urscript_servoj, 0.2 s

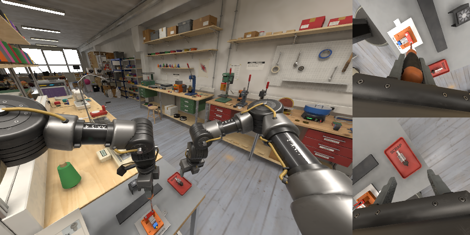R joints 107 37 -119 115 -63 -13 -14, 541 -263 147, 31 0 -95, 0 -100 0, 70. L joints 114 -9 -112 90 -64 24 81, 475 -49 207, 0 0 -100, 94 -33 0, 30. Torso joints 842. Base. Camera 136 -34 673, 85 -33 -40, -36 -93 0
servoj([1.8709, 0.6413, -2.0763, 2.0075, -1.1073, -0.2190, -0.2506]) # right
rq_move(93) # right
servoj([1.9881, -0.1490, -1.9502, 1.5774, -1.1177, 0.4107, 1.4080]) # left
rq_move(184) # left
set_torso([0.842])
set_base([0.000, 0.000, 0.0000])

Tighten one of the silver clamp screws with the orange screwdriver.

servoj([1.8733, 0.6408, -2.0753, 2.0062, -1.1087, -0.2156, -0.2510]) # right
servoj([2.0381, -0.1647, -2.0292, 1.5984, -1.0135, 0.4496, 0.9344]) # left
rq_move(255) # left
set_torso([0.841])
